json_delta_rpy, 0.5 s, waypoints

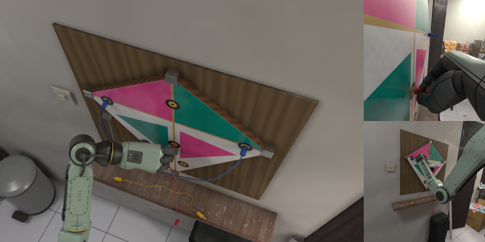R 640 -185 1175, 53 -42 -74, -20 -91 37, 0, tips 20 45 147, 23 71 150, 9 54 76, -13 52 68. Camera 204 -341 2106, 50 14 -85, 26 -96 0

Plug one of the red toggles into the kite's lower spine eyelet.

{"arm": {"position": {"x": 6.4, "y": 1.5, "z": -1.9}, "rotation": {"roll": 0.5, "pitch": 2.1, "yaw": 5.1}, "thumb": {"thumb_x": 2.6, "thumb_y": 27.5, "thumb_z": -11.9}, "index": {"index_x": 4.2, "index_y": -30.0, "index_z": -13.9}, "middle": {"middle_x": 0.0, "middle_y": -0.2, "middle_z": 0.5}, "ring": {"ring_x": 0.0, "ring_y": 0.1, "ring_z": 0.0}}}
